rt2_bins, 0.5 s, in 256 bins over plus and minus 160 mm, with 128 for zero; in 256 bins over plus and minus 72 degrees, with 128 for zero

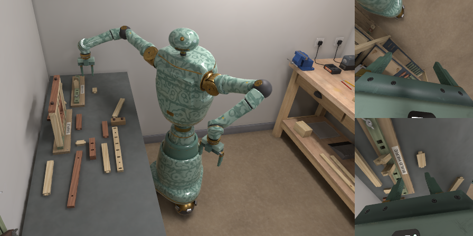R 284 -670 983, 8 11 -99, -82 58 0, 56. L 309 423 928, 0 0 -100, 1 100 0, 110. Base. Camera 1326 963 2021, -64 -49 -60, -65 76 7

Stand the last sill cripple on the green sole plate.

0 108 141 83 155 109 125 125 128 128 128 128 128 128 0 128 128 128
